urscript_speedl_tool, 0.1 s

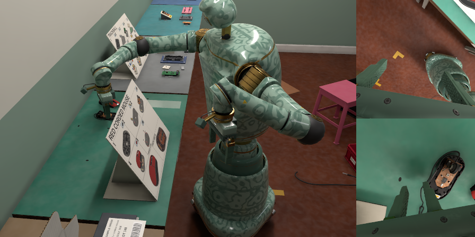R -332 848 1386, 1 100 0, -40 0 92, 30. L 133 706 928, 0 100 0, -34 0 94, 110. Base. Camera 903, 0 53 85, 100 1 0

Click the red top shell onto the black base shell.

speedl(in_tool([-0.048, 0.115, -0.028, 0.02, -0.06, -1.51]), a=5) # right
rq_move(156) # right
speedl(in_tool([0.000, 0.000, 0.000, 0.00, 0.00, 0.00]), a=5) # left
rq_move(0) # left
set_base([0.000, 0.000, 0.00])
